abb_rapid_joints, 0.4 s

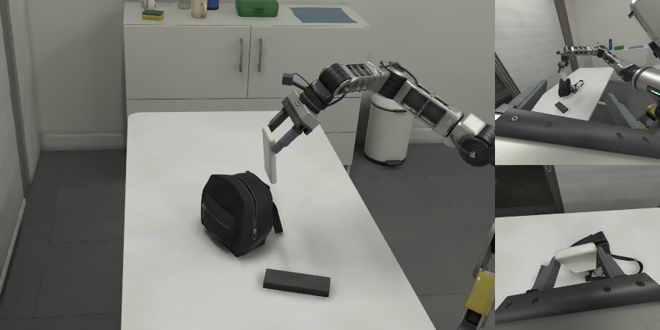R joints -7 113 20 83 -99 75 -143, 458 -607 304, 46 -48 -75, -61 -78 13, 68. L joints 80 32 -33 83 -42 78 -64, 428 67 437, -22 -97 -7, -87 23 -43, 110. Torso joints 265. Camera 1678 181 1008, -72 -51 -47, -60 80 5
T_ROB_R: MoveAbsJ [-7.5,112.9,19.7,83.2,-98.9,74.9,-142.7], vmax, fine, tool0;
T_ROB_R: g_MoveTo 67.6;
T_ROB_L: MoveAbsJ [80.1,32.3,-33.3,83.0,-41.9,77.6,-63.8], vmax, fine, tool0;
T_ROB_L: g_MoveTo 110.0;
Set_torso [264.8];

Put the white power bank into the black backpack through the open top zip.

T_ROB_R: MoveAbsJ [-3.7,108.0,16.1,81.1,-107.8,63.7,-163.4], vmax, fine, tool0;
T_ROB_R: g_MoveTo 57.5;
